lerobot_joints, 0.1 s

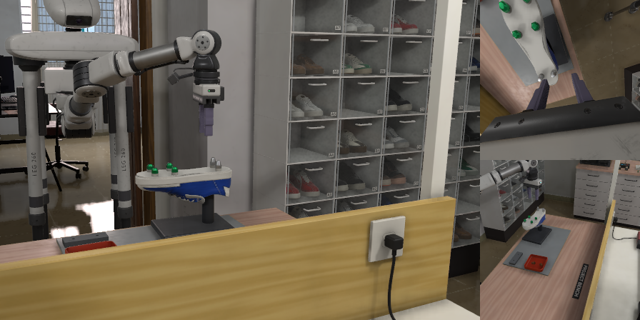R joints 0 117 -90 57 -67 105 150, 766 313 264, 0 -1 -100, -100 1 0, 45. Torso joints 601. Camera 2117 -28 479, -93 30 -21, 30 95 1
{"j1.pos": 0.3, "j2.pos": 117.0, "j3.pos": -90.0, "j4.pos": 56.7, "j5.pos": -67.3, "j6.pos": 104.6, "j7.pos": 149.6, "grip.pos": 41, "t1.pos": 600.9}

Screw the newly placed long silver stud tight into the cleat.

{"j1.pos": 0.7, "j2.pos": 117.4, "j3.pos": -89.7, "j4.pos": 57.3, "j5.pos": -66.9, "j6.pos": 105.0, "j7.pos": 149.9, "grip.pos": 41, "t1.pos": 600.9}
